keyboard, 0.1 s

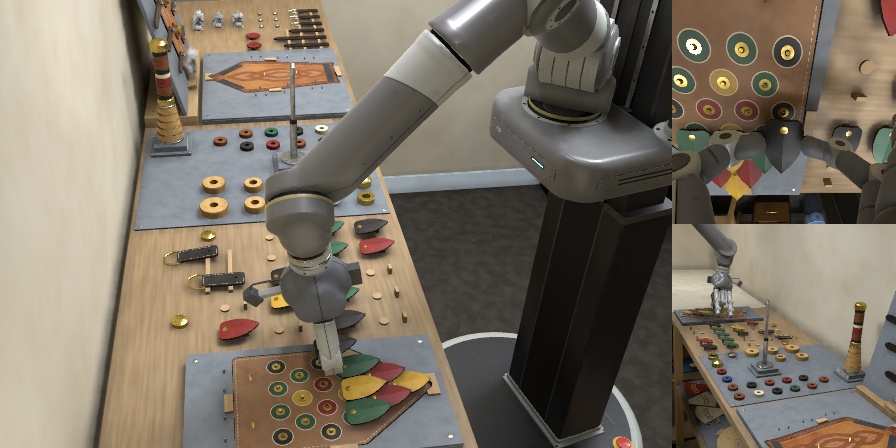R 2 809 802, 15 99 7, -15 -5 99, 34, tips 0 -31 158, 30 116 164, 0 27 160, -30 119 162. Base. Camera 861, 1 59 81, 100 -2 0

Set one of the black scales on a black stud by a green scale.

> f3 x4
